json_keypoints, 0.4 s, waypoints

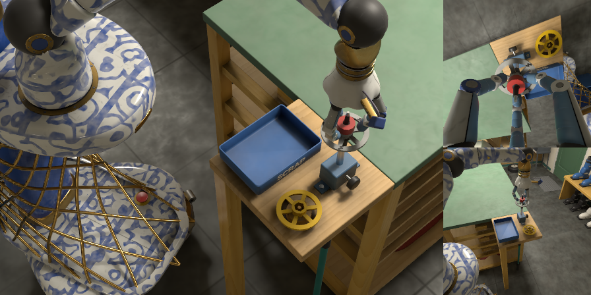R 614 127 179, 0 1 -100, -95 -32 0, 40, tips 0 -28 147, 24 14 147, -24 14 147. Base. Camera 814 -584 1169, -31 47 -83, 87 49 -5
{"arm": {"points": [613.6, 126.1, 299.1, 641.8, 136.8, 179.2, 585.4, 117.7, 179.0], "thumb": [0.0, -28.1, 146.8], "index": [23.9, 14.0, 147.1], "middle": [-23.9, 13.7, 147.1]}, "base": [0.0, 0.0, 0.000]}

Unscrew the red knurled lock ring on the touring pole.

{"arm": {"points": [614.2, 125.3, 298.7, 628.0, 131.3, 178.8, 600.4, 121.8, 178.7], "thumb": [0.0, 7.1, 128.2], "index": [-16.1, -9.4, 118.9], "middle": [16.7, -9.8, 118.1]}}
